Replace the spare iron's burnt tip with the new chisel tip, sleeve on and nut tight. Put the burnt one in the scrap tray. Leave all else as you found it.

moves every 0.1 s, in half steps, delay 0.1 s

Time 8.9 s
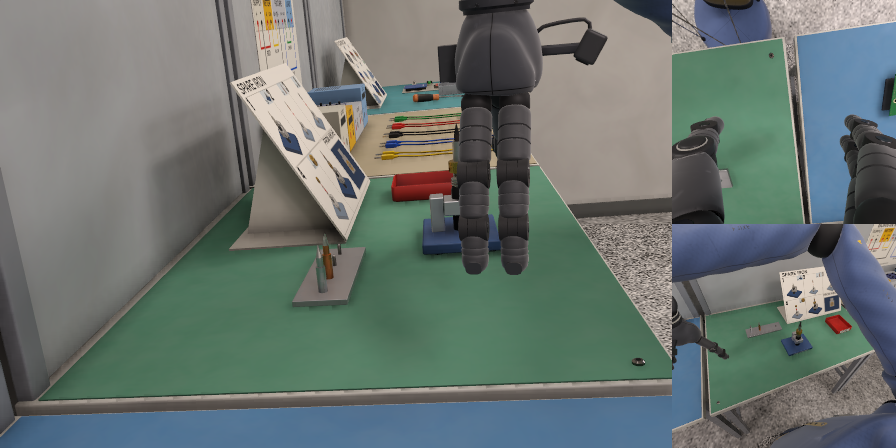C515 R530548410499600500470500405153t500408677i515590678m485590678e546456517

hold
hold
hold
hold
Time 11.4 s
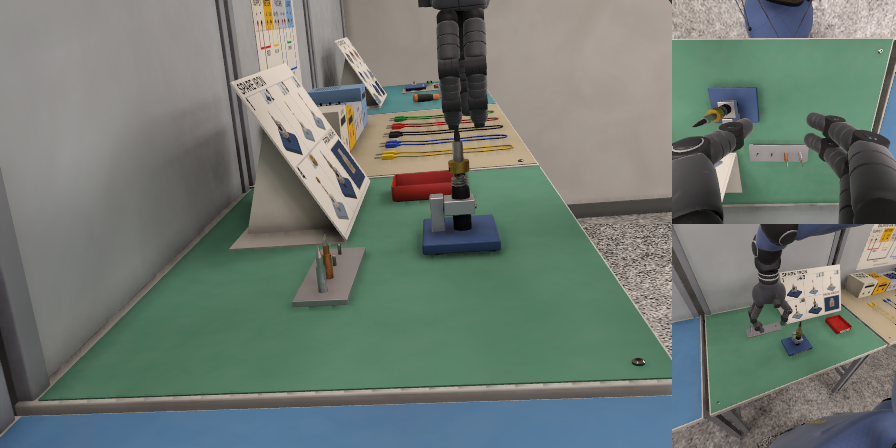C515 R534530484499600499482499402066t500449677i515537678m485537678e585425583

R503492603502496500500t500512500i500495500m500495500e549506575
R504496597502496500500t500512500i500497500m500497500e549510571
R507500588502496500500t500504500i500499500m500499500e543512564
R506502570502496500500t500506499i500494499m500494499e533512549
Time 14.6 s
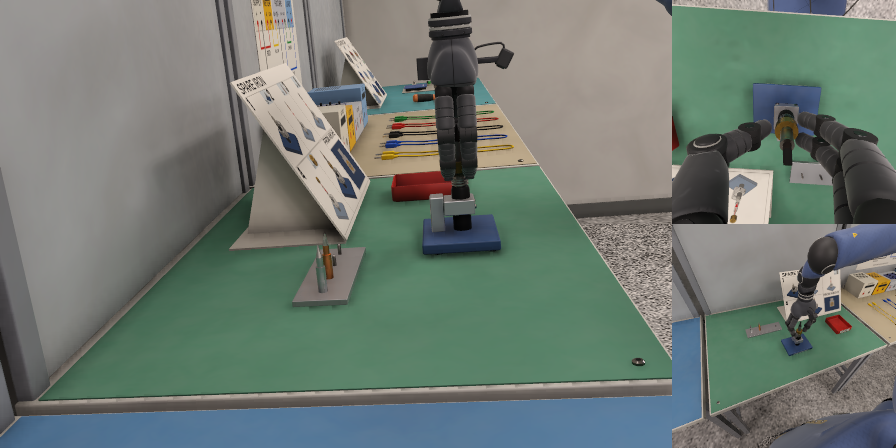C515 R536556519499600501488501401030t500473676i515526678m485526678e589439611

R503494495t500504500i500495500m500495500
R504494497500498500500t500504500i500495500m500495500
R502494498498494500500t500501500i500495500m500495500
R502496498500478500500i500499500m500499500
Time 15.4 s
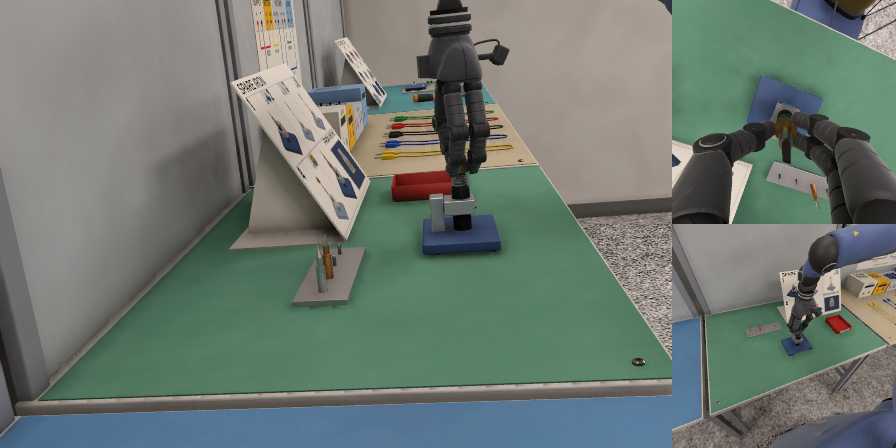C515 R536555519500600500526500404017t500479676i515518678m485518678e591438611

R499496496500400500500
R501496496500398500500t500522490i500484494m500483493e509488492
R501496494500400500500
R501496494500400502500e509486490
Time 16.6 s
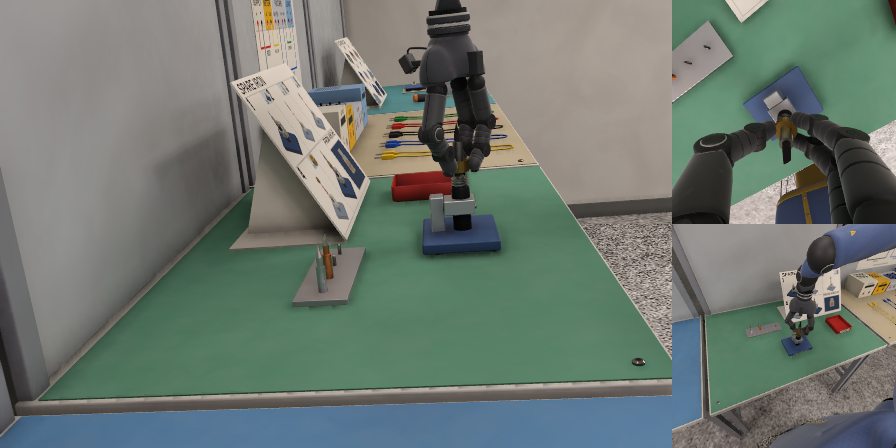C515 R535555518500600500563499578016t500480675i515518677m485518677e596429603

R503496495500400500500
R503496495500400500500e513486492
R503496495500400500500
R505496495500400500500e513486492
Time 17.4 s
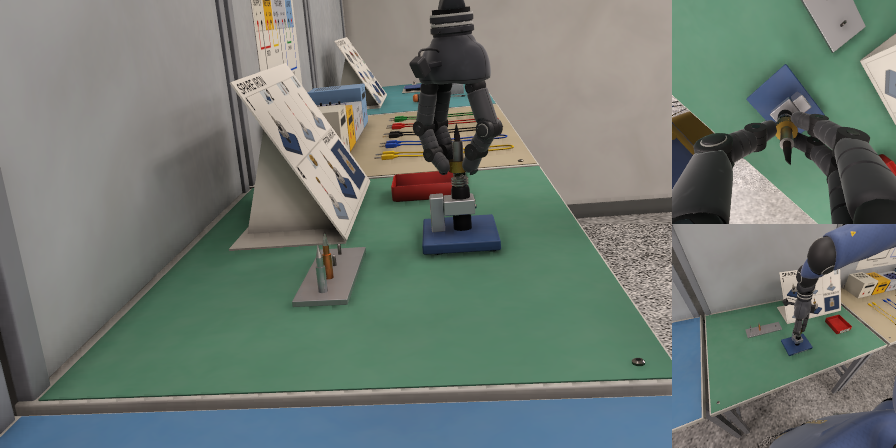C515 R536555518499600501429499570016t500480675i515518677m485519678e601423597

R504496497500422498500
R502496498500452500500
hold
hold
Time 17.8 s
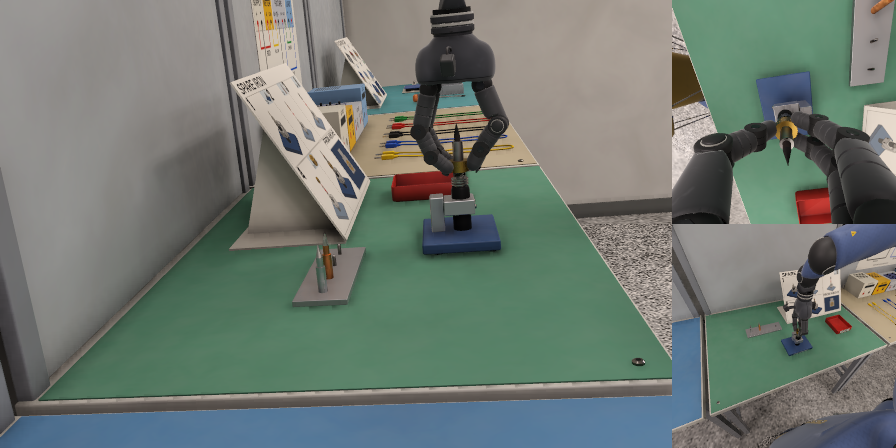C515 R536555518499600501405499531016t500480675i515518677m485519678e603420596

hold
R501496496t500512496i500490497m500490497
R501496496500502500500t500501500i500499500m500499500
R501496496500504500500t500499500i500501500m500501500
R499496496500508500500t500498500i500503500m500502500
R499496496500522500500t500497499i500503499m500503499
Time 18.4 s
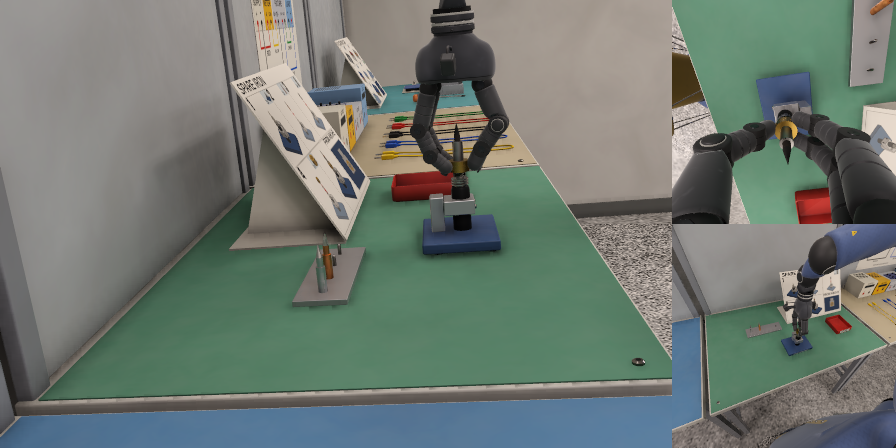C515 R536554518499600501405499532020t500478676i515520678m485521678e603420596

R501498496500540500500t500497499i500504499m500503499e495506505
R501498496500566500500i500503500m500503499
R501498496500588500500t500499500e488514514
R500498498500598500500t500501500
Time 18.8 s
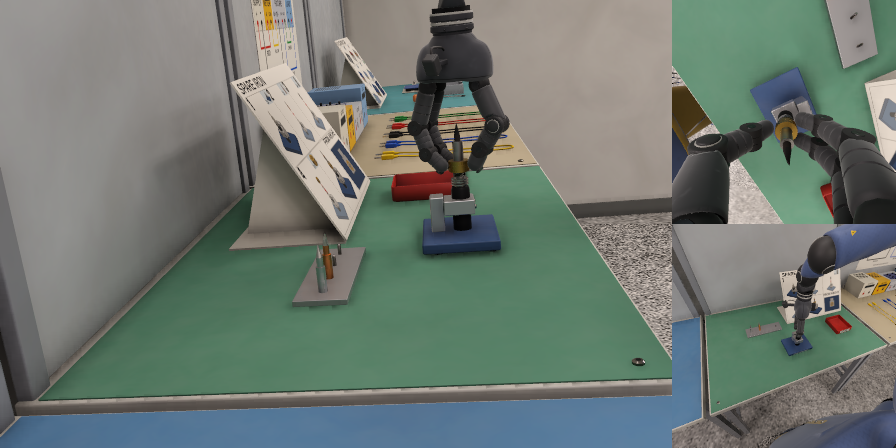C515 R536554518499600501424499565027t500475675i515523677m485524677e602421597

R499498496500598500500t500500501i500502500e487516516
R499498496500598500500t500499501m500501501
R499496496500598500500t500498501e489516516
R500498498500600500500
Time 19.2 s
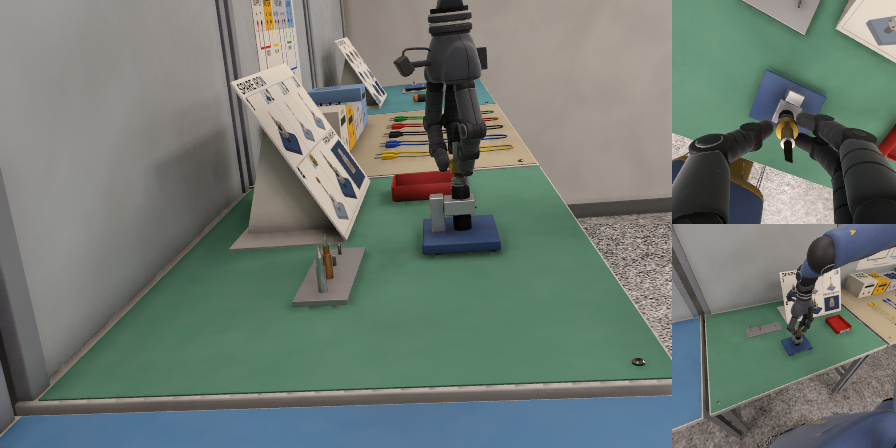C515 R536554517500600500485500599028t500474676i515525678m485525678e599425599

R500498498500598500500e489518516
R500498498500598500500t500499500
R500498498500600500500i500501501e490516514
R500498500500600500500
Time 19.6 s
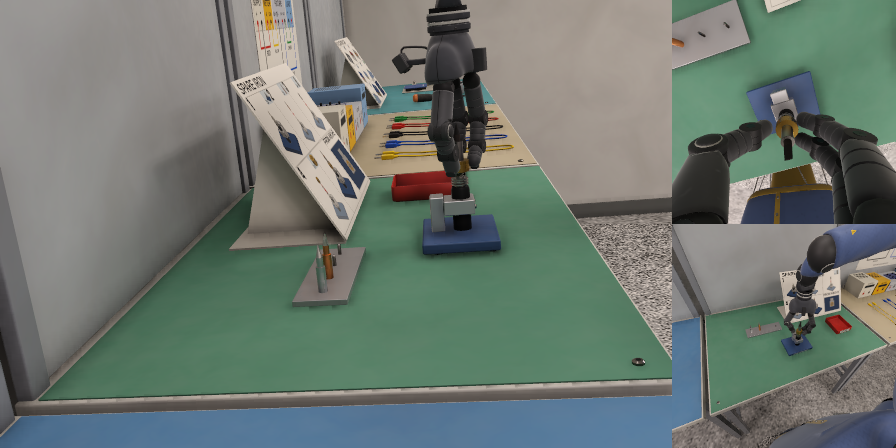C515 R535554518500600500555500583030t500473676i515525678m485526678e597428603

R500498500500598500500
R500498500502596500500e490516512
R500498500502600500500
R502498498500600500500e492514512
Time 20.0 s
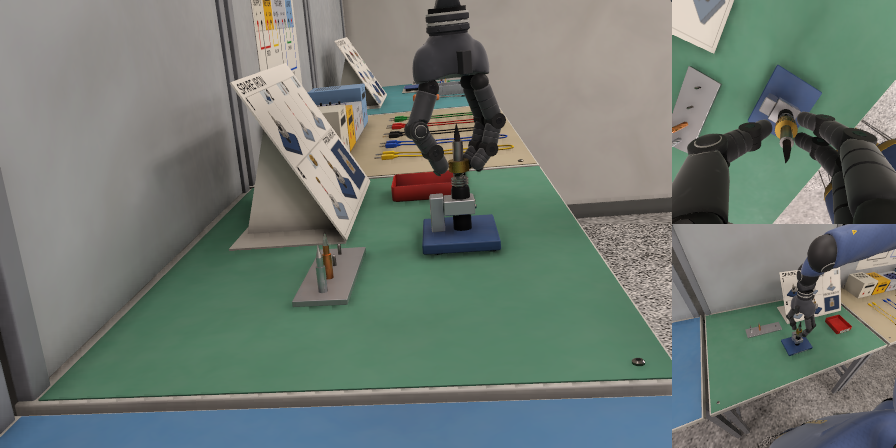C515 R535554518500600500597500526031t500473676i515526678m485526678e595431606

R502498500500598500500
R502498500500598500500
R502498500500598500500e492516512
R504498499500598500500
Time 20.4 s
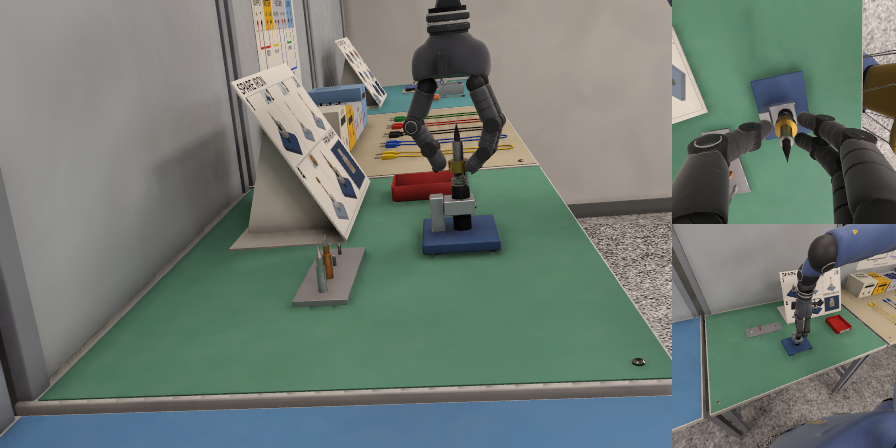C515 R535554518499600500589500455031t500473676i515526678m485526678e593435608

R504498499500598500500e494514511
R504498499500600500500
R504498497500598500500e491514510
R504498497500598500500
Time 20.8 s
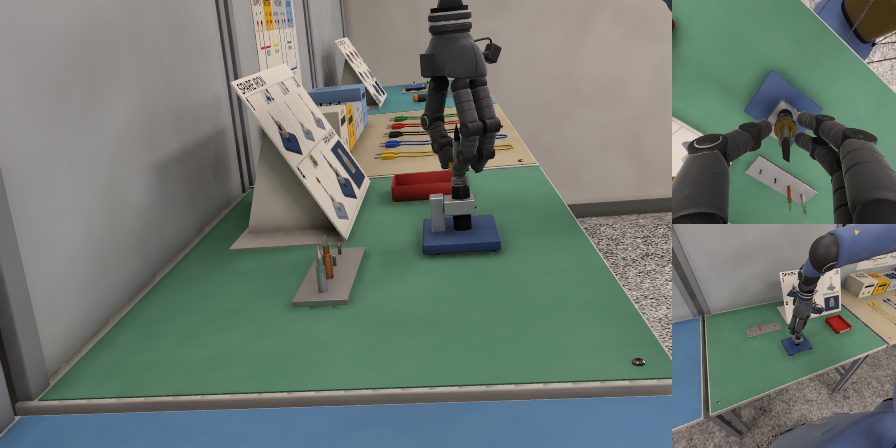C515 R536554519499600500536500407031t500473676i515526678m485526678e591437610

R504498497500598500500e491514508
R504498497500598500500
R503498495500600500500e491514508
R504500497500598498500
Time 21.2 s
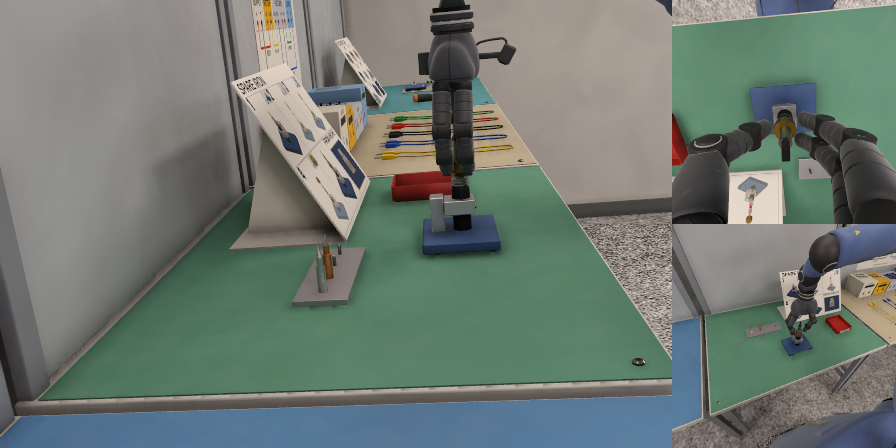C515 R536554519499600500465500406031t500473676i515526678m485526678e590440612

R503498495500598500500e491514508
R503498495500594500500
R503498495500582500500e493510505
R502498498500562500500
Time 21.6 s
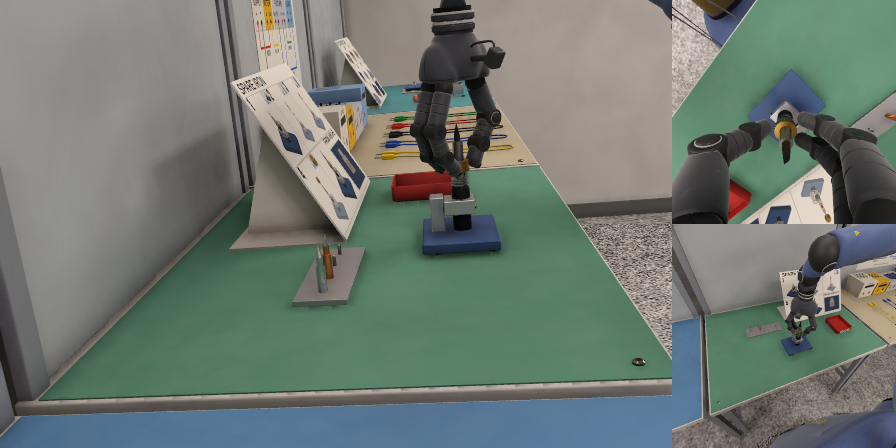C515 R536554518499600501413500450031t500473676i515526678m485526678e588442612

R502498498500532500500
hold
hold
hold
Rt500504500i500494500m500495500
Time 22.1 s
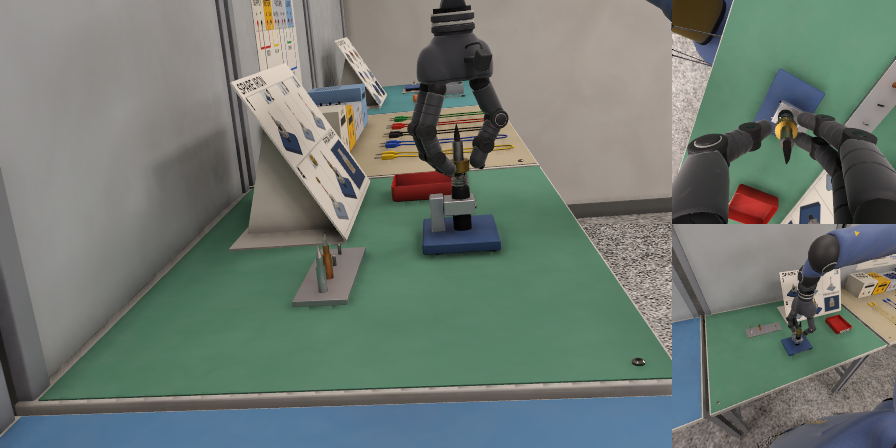C515 R536554518499600501405500469031t500473676i515526678m485526678e587443613

R501498496500498500500
Rt500504500i500494500m500495500
R499498496502496500500t500504500i500494500m500495500
Rt500504501i500494500m500499500
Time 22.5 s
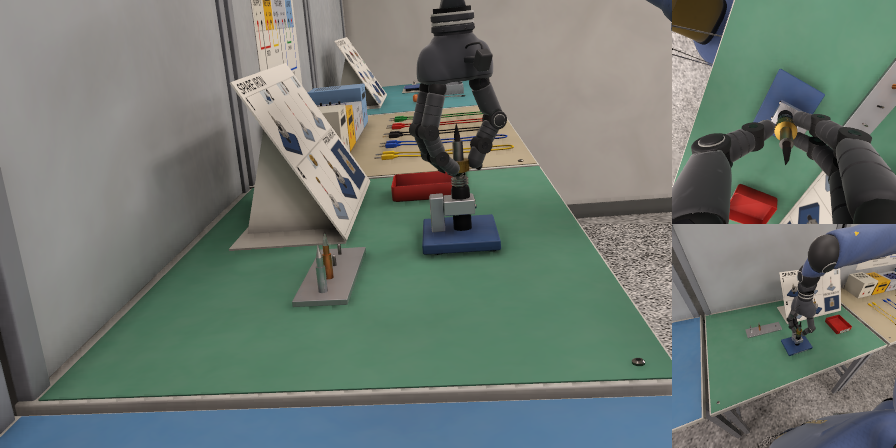C515 R536554518499600501405500468022t500477676i515520678m485521678e587443613

R501496496500494500500t500499500i500494499
R502498498500480500500t500504498i500496498m500496498
R502498498500460500500t500514494i500490496m500488496e506496501
R502498498500434498500t500518493i500487495m500485495
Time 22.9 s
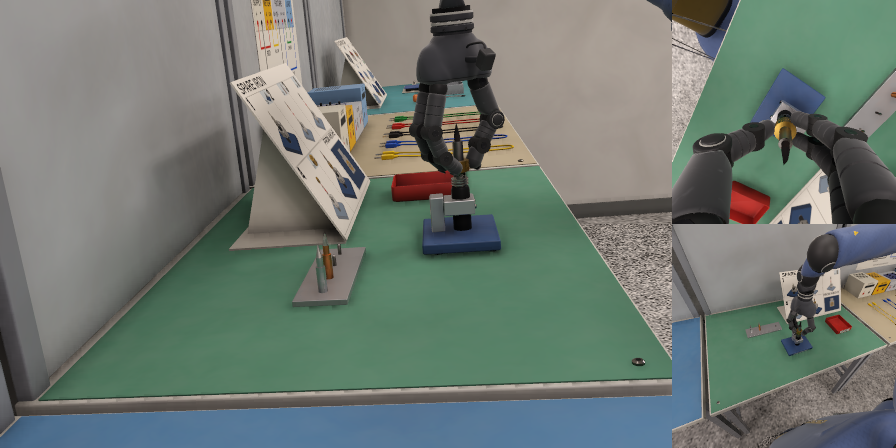C515 R536554518500600501409500458019t500478676i515518678m485520678e587443612

R500496500500414500500t500520492i500486494m500485495e510492498
R500496500500404500500t500521491i500484494m500483494
R500496498500402500500t500523489i500483492m500482493e510488496
R498496498500402500500t500523490i500483493
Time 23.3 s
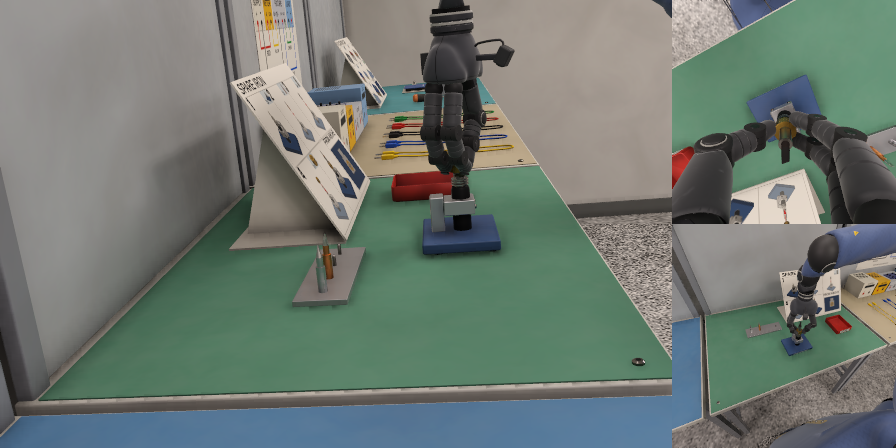C515 R536554518500600501451500413016t500479676i515516678m485518678e588441611

R497496496500402500500e509488494
R497496496500402500500m500483493
R497496496500404500500e509488492
R497496494500402500500
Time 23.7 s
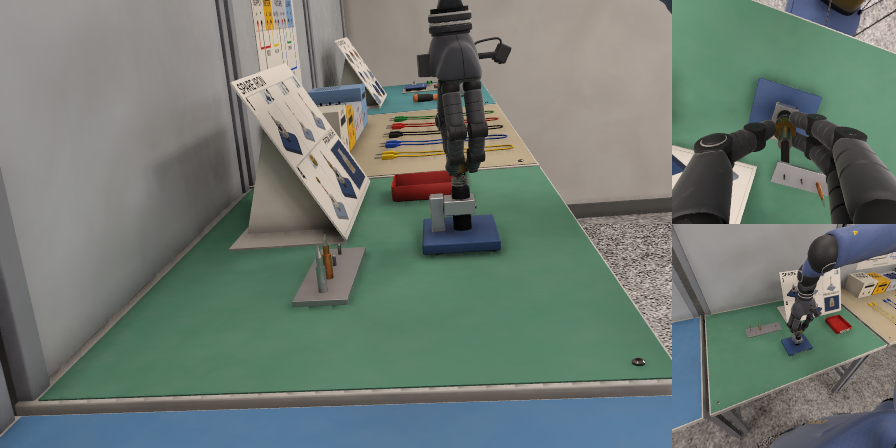C515 R536554519500600500521500402016t500479676i515516678m485518678e590438610

R497496494500404500500
R497496494500402500500e509488492
R497496492500402500500
R499496492500404502500e509486492
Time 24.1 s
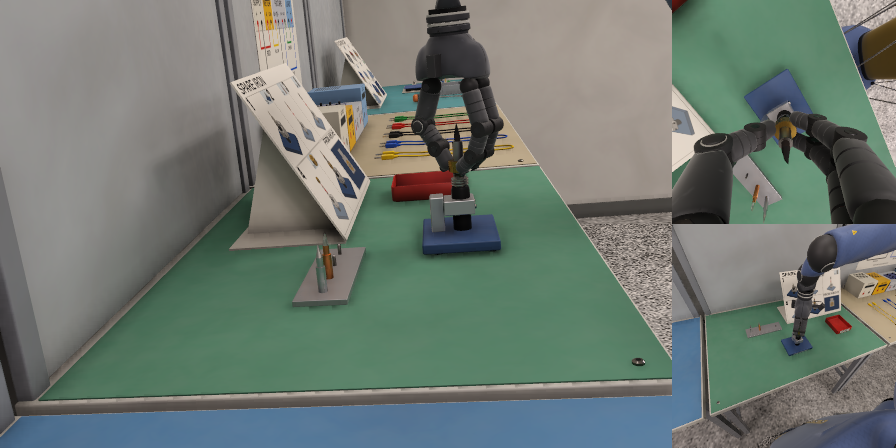C515 R535554519500600501580500441016t500479676i515516678m485518678e592435608

R499496492498402500500e509488492
R498496490500400500500e509488492
R498496490500404500500e509490490
R500496490500404500500e509488492
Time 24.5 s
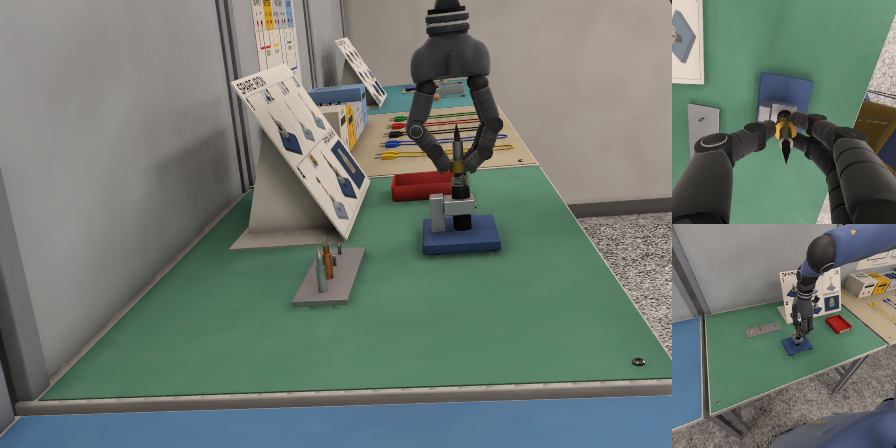C515 R535554519500600501600500508016t500480676i515517678m485518678e593432605

R502496489498402500500e511488494
R503496491498400500500e511488494
R503496491498402500500e511488494
R505496491500402500500e509488492
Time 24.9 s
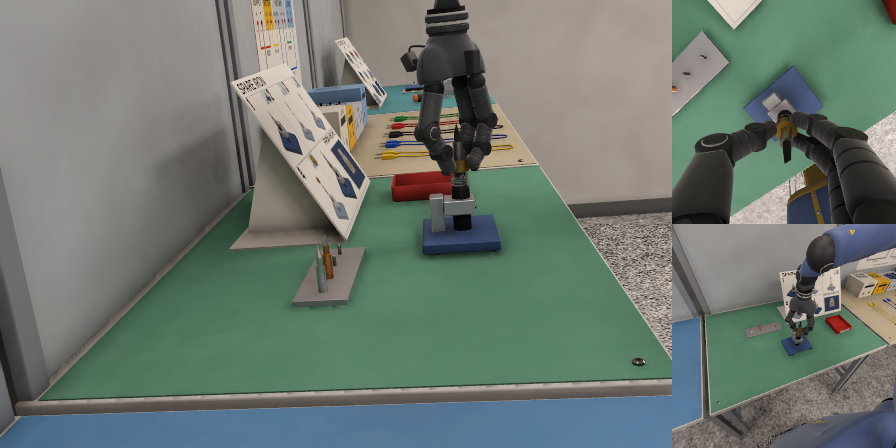C515 R535554518500600501570499572016t500480676i515517678m485519678e596429603

R505496491500402500500e509490492
R505496493498402500500e511490494
R505496493498404500500t500521490i500481492m500480493
R505496495500402500500e511488492
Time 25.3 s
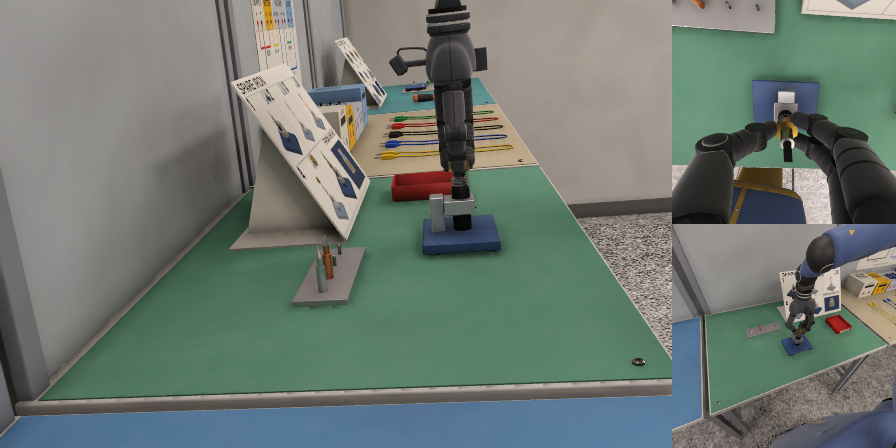C515 R535554518500600501505499600016t500481676i515518678m485520678e598426600

R505496495500402500500
R506496497500404498500e513488492
R504496497498402498500
R504496497498406498500e513488494
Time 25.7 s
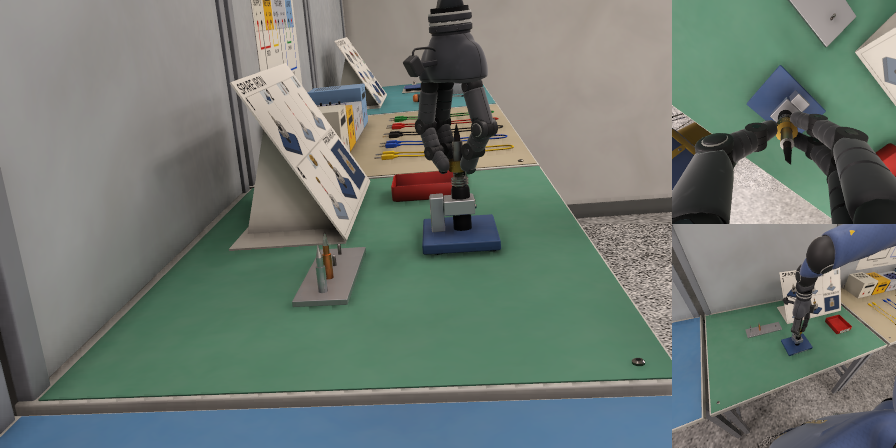C515 R536554518500600501438499578016t500481676i515517678m485520678e600423597

R502496498500416500500
R502496498500438500500
R502496498500470500500
hold
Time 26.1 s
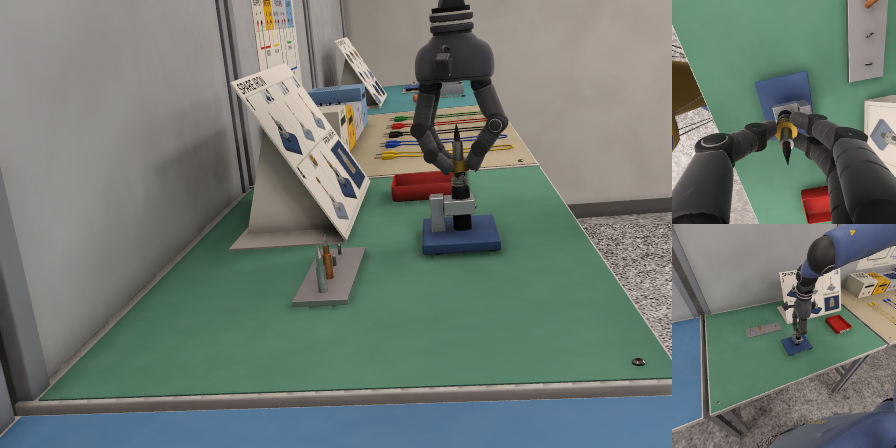C515 R536554518500600501407499536016t500480676i515517678m485519678e602420595

Rt500520491i500483493m500482493
Rt500515494i500487495m500486495
Rt500508497i500493497m500492497
Rt500501500i500499500m500499500
R501496496500502500500t500499500i500501500m500501500
R501496496500504500500t500498500i500502500m500502500
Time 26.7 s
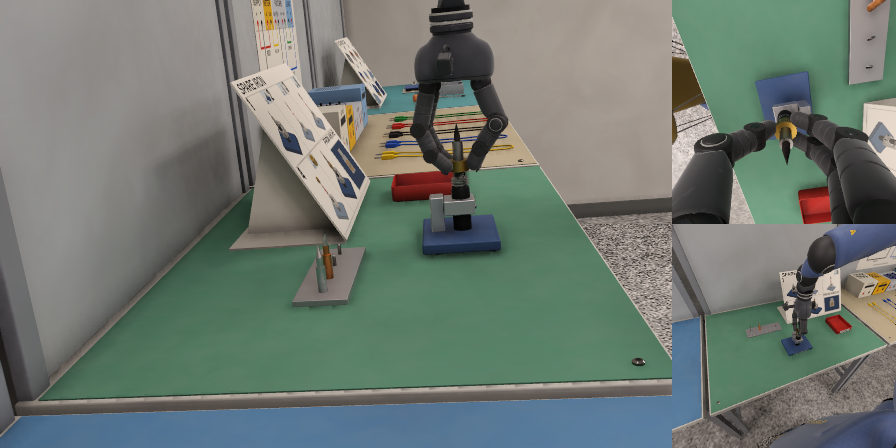C515 R536554518500600501407499535018t500478677i515518678m485520679e602420595

R501498496500512500500t500497499i500503499m500503499
R502498498500526500500t500495499i500507499m500506499
R500498498500548500500t500496500i500507500e495510509
R500498498500574500500
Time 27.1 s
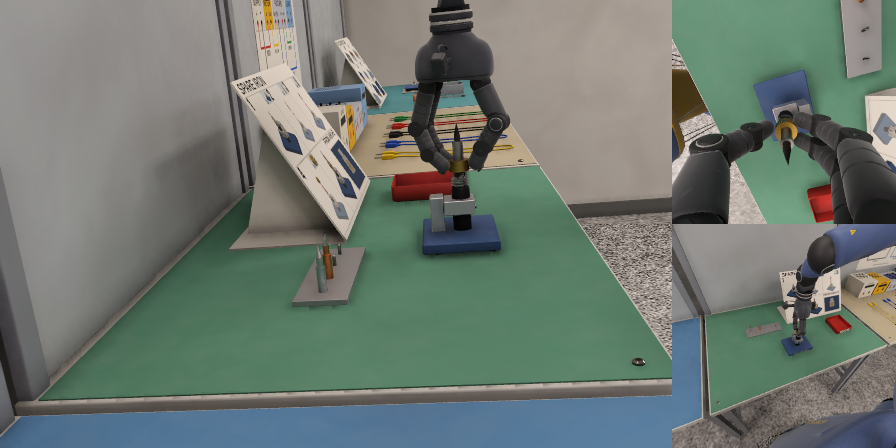C515 R536554518500600501413499549027t500474676i515523677m485525678e602420596

R501498496500590500500m500501500e488514514
R499498496500596500500m500499500
R499498496500596502500
R500498498500600502500e488518514
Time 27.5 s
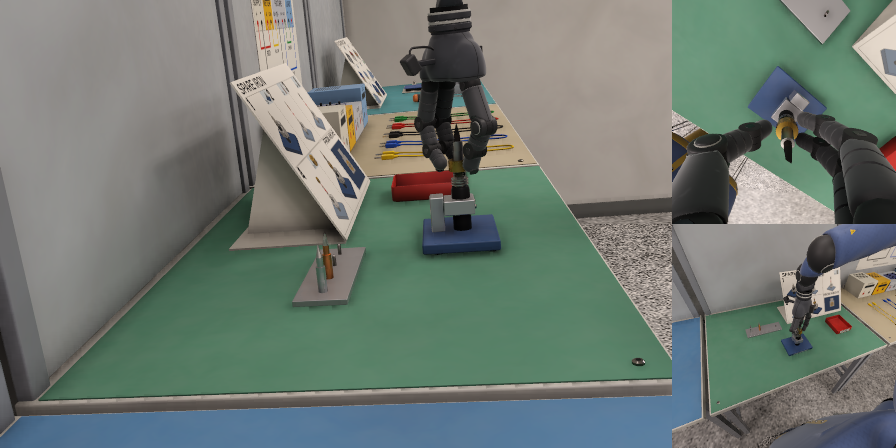C515 R536554517500600501460500592031t500473676i515526678m485527678e600423598

R499496496500598500500
R500498498500598500500e488516512
R500500498502598500500
R500498498502596500500
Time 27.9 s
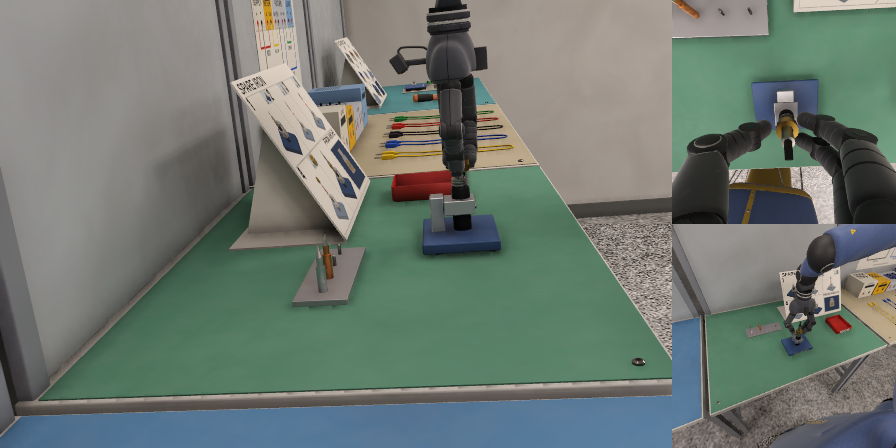C515 R535554518500600500532500595031t500473676i515526678m485526678e598426601

R500498498500596500500e490516514
R500498500500598502500
R502498500502596502500
R502498498500598500500e488518514
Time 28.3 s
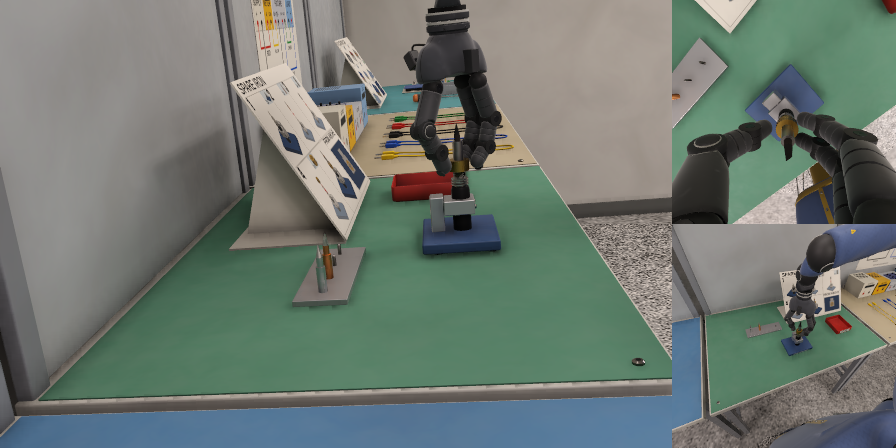C515 R535554518500600501586500551031t500473676i515526678m485526678e595429603

R500498498500596500500
R500498500500596500500e490516514
R502500500500596500500
R504498499502598500500e492516512
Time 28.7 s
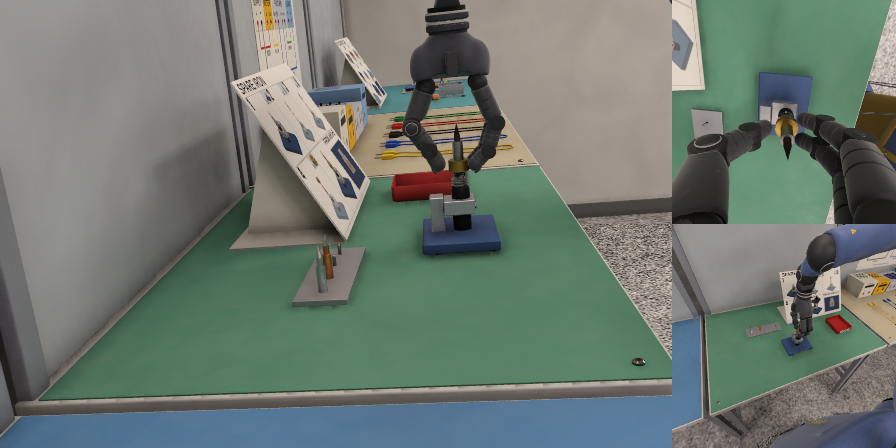C515 R535554518500600500598500482031t500473676i515526678m485526678e593432606

R504498499502598500500
R502498498500596500500e492514512
R502498500500598500500
R504498499502598500500
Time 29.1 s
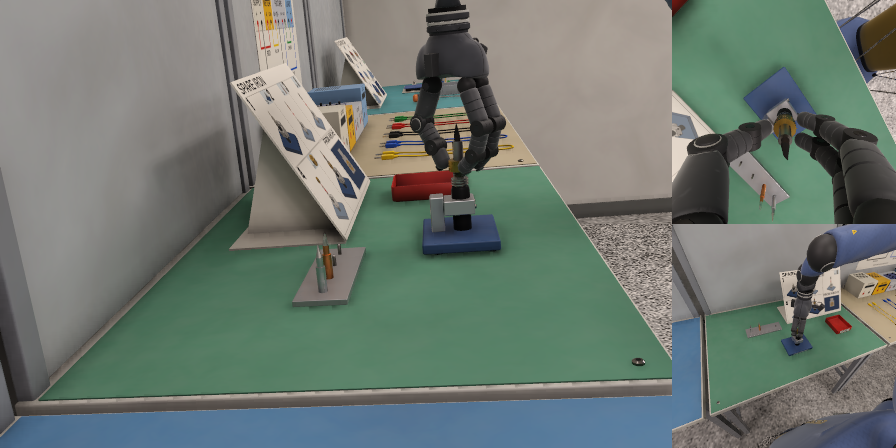C515 R535554518500600500562500422031t500473676i515526678m485526678e592436608

R504498497502596500500e491516510
R504498497500598502500
R504498497500598502500e496514511
R504498497500598500500
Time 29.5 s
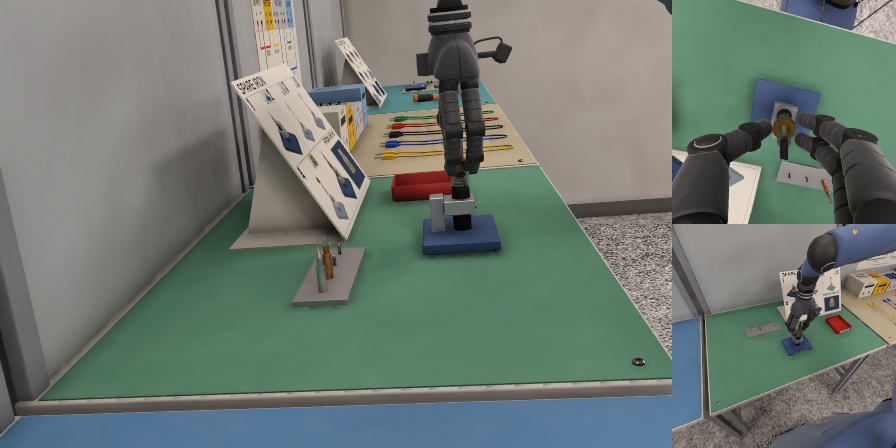C515 R536554518499600501496501400031t500473676i515526678m485526678e590438610

R504498497500598500500e491512508
R504498497500596500500
R503498495500594500500e491514508
R501500496500588500500
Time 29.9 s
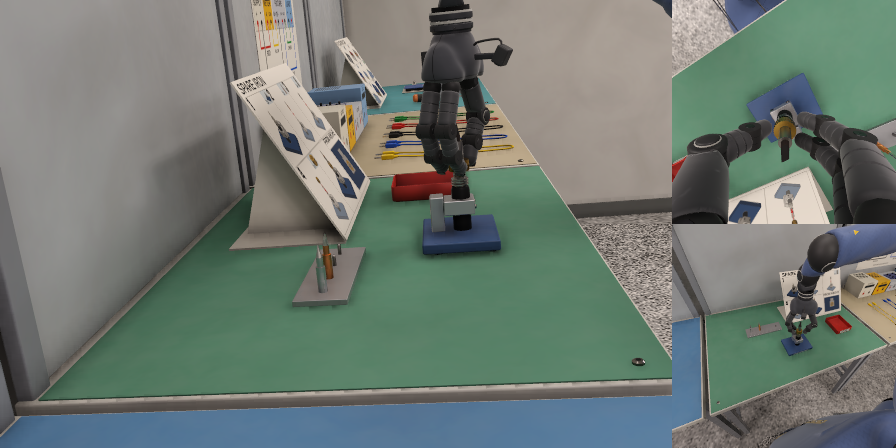C515 R536554518500600501431500428031t500473676i515526678m485526678e588441612

R501498496500578500500
R502498498500550500500e497506505
hold
hold
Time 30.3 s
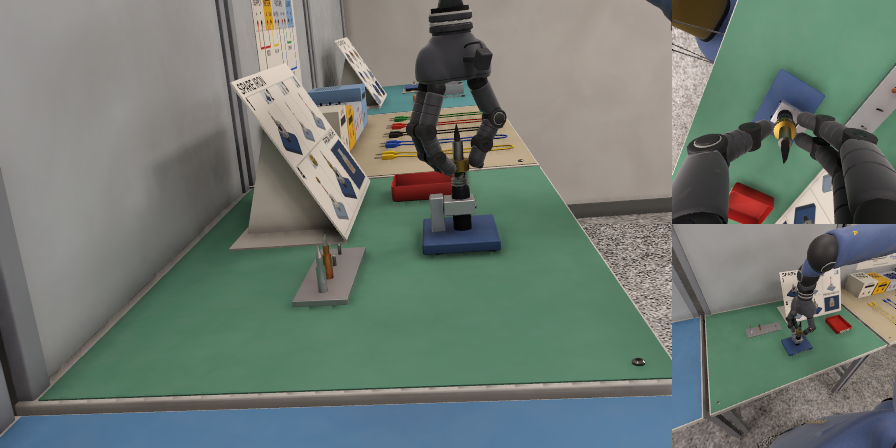C515 R536554518500600501406500467031t500473676i515526678m485526678e587443612

R501498496500500500500
R502498498
Rt500502500i500498500m500498500
Rt500504500i500495500m500496500
R502498498500498502500
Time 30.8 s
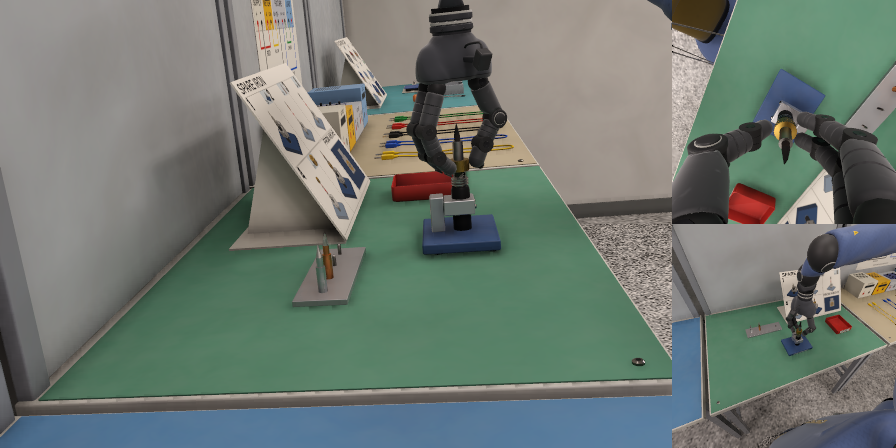C515 R536554518500600500406500467029t500474676i515525678m485525678e587442612

R502498498500496502500t500504500i500495500m500496500
Rt500504500i500495500m500496500
R502498498500498500500t500504500i500495500m500496500
R502498498500496500500t500499500i500495500m500501500
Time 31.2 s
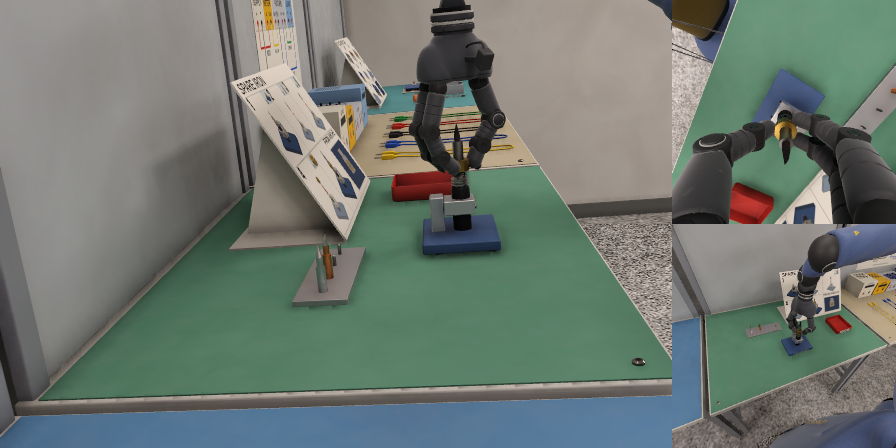C515 R536554518499600500406500465021t500478677i515520678m485521678e587442613

R502498498502482500500t500506497i500495498m500495498
R502498498502464500500t500515494i500489496m500488496
R500498498500440500500t500520492i500486494m500485495
R500496500500418500500t500517494i500488495m500488496e511494502
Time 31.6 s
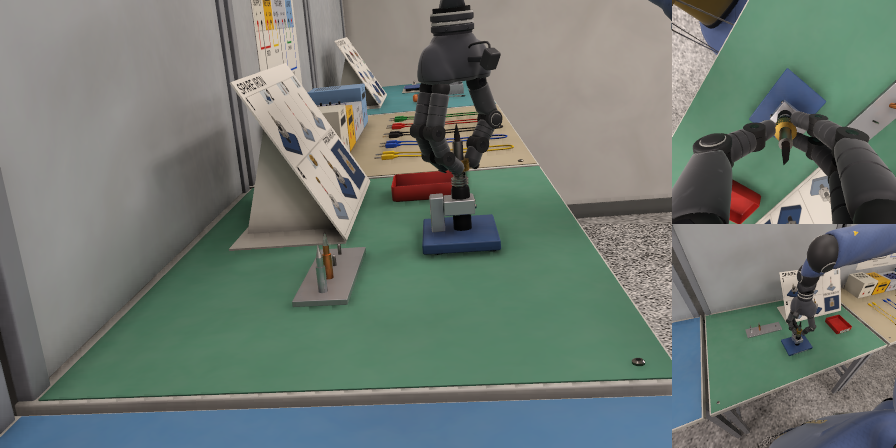C515 R536554518500600501415500448017t500479676i515518678m485519677e587442612

R500496500500406500500t500518493i500488495m500488496
R498496498500402500500t500520491i500486494m500486494e511488496
R498496498500402500500t500522490i500484493m500483493
R497496496500404500500e509488494
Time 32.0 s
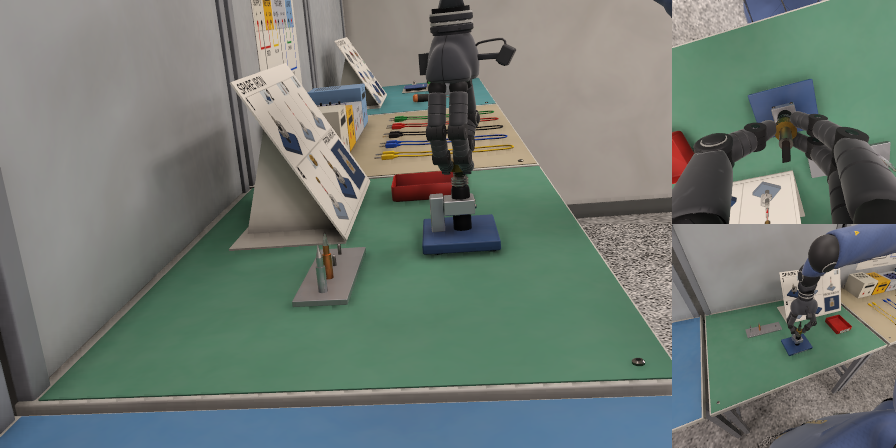C515 R536554519500600500467500406016t500480676i515517677m485519677e589440612

R497496496500402500500m500484494
R497496494500402502500e509490494
R497496494500402502500
R497496494500404500500e507488495
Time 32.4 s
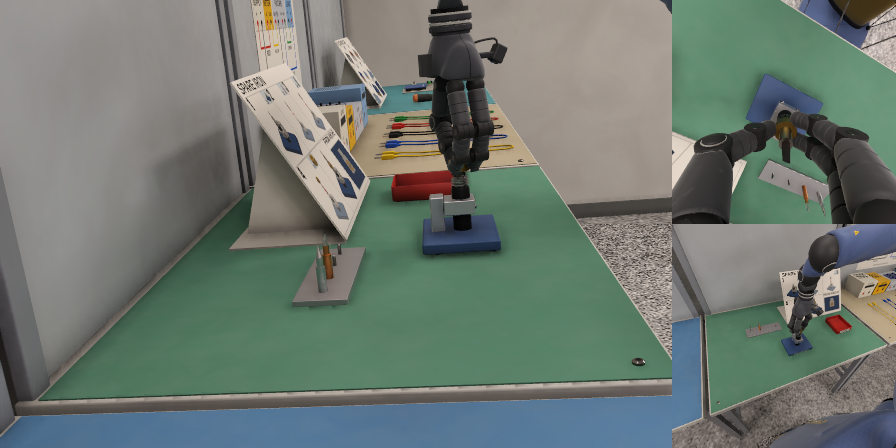C515 R536554519499600500537500407016t500480676i515517677m485519677e591438610

R497496492500404500500
R497496492500402500500e509488492
R499496492500402500500e511488492
R499496492500402500500e509488492
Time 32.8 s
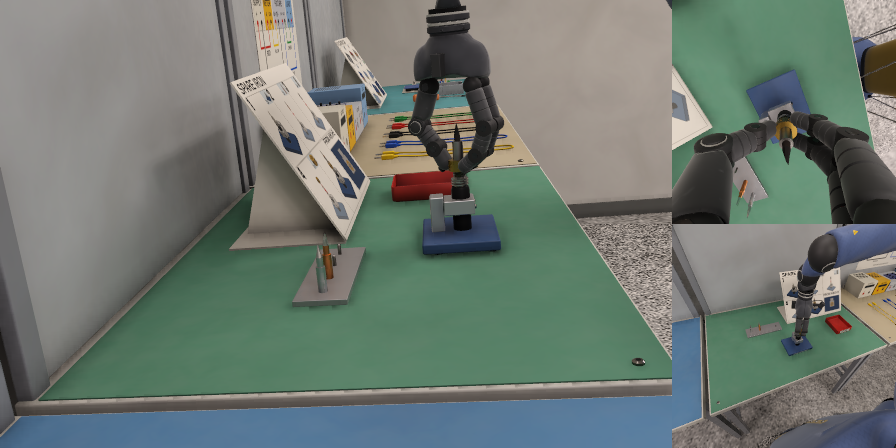C515 R535554519500600500589500454016t500480676i515517677m485519677e592435608

R500496490498402500500e507488495
R500496490498402500500e509488494
R501496492500404502500e509488492
R503496491500402502500e509488490
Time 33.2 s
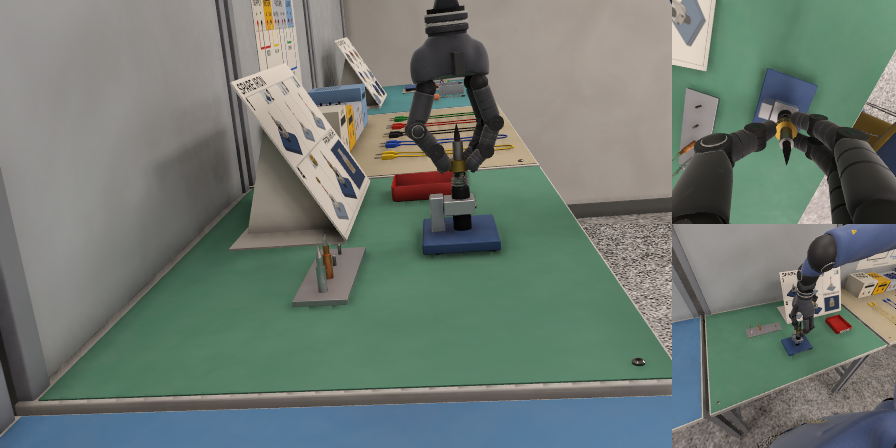C515 R535554519501600500597500523016t500480676i515517677m485519677e594432606

R503496491500402500500e509488492
R505496491500404500500e511488492
R505496491498402500500e511488492
R505496493500404500500e511488492
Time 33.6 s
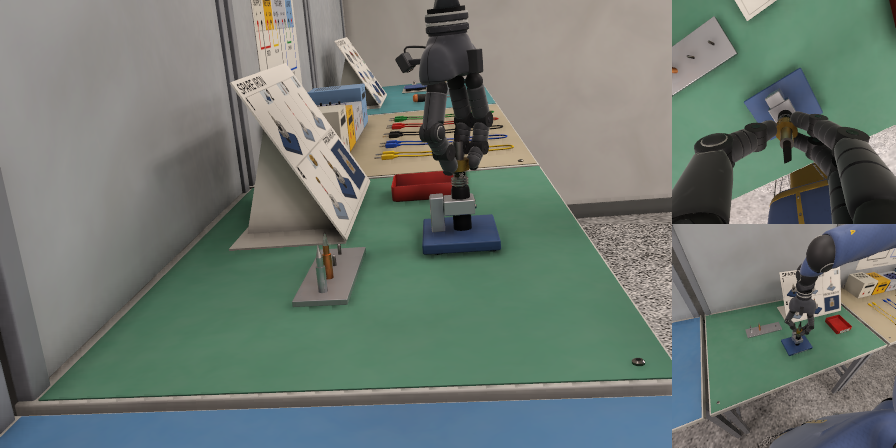C515 R535554518500600501558499582016t500480675i515518677m485519677e596429603

R505496495500404500500
R505496495500402500500e513488492
R505496495500400500500
R506496497500404500500e513486492
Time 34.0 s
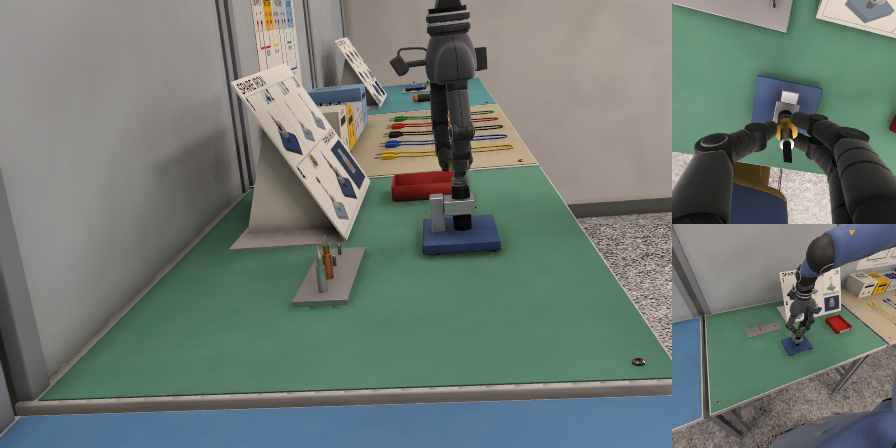C515 R535554518500600501490499599016t500481675i515517677m485520678e598426600

R506496497498404500500
R504496499500404500500e513486494
R504496499500406500500t500520491m500482493
R504496499500416498500e512488490
